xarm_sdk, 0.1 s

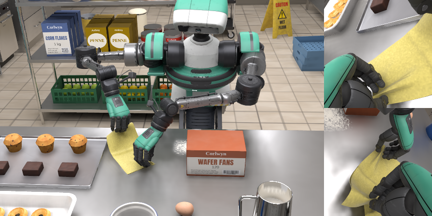R 429 -302 78, -11 -9 -99, 80 58 -15, 0, tips 14 39 125, 21 52 126, 3 49 126, -13 47 122, -28 49 109. L 549 -203 16, -2 1 -100, -61 79 2, 12, tips 15 -31 124, 21 -59 125, 4 -57 125, -12 -57 122, -28 -58 110. Camera 1702 -12 872, -87 -9 -48, -8 100 -4
right.set_servo_cartesian([428.9, -301.7, 77.9, -171.5, 0.5, 125.7])
right.set_gripper_position(0)
right.move_thumb(14.4, 38.6, 125.1)
right.move_index(21.4, 51.7, 126.0)
right.move_middle(3.4, 48.9, 125.5)
right.move_ring(-12.7, 47.2, 121.5)
right.move_little(-27.9, 49.5, 109.4)
left.set_servo_cartesian([549.4, -203.0, 16.4, 178.9, -0.5, -142.2])
left.set_gripper_position(107)
left.move_thumb(15.3, -31.0, 124.0)
left.move_index(20.9, -59.0, 125.2)
left.move_middle(4.2, -57.1, 125.1)
left.move_ring(-12.4, -57.1, 121.8)
left.move_little(-27.9, -58.0, 109.6)

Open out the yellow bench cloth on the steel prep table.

right.set_servo_cartesian([429.0, -301.7, 78.0, -171.5, 0.5, 125.7])
right.set_gripper_position(5)
right.move_thumb(15.8, 53.5, 120.2)
right.move_index(20.5, 41.8, 122.6)
right.move_middle(3.9, 45.6, 123.9)
right.move_little(-27.8, 49.4, 109.4)
left.set_servo_cartesian([550.3, -205.3, 17.0, 179.0, -0.4, -142.3])
left.set_gripper_position(48)
left.move_thumb(15.3, -34.1, 123.9)
left.move_index(20.9, -55.1, 125.2)
left.move_middle(4.2, -52.1, 125.1)
left.move_ring(-12.4, -52.0, 121.8)
left.move_little(-27.9, -52.0, 109.6)
